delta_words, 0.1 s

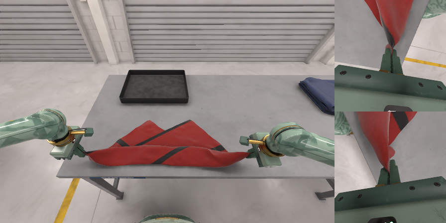R 335 520 219, 0 98 20, -1 -20 98, 2. L -351 519 225, 1 100 -1, 0 -1 -100, 2. Base. Head 0 49. Camera 1395, 0 75 66, 100 0 0

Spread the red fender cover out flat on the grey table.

R down 18 near 1 close 2 L down 18 near 1 close 2 B500500500 E499500
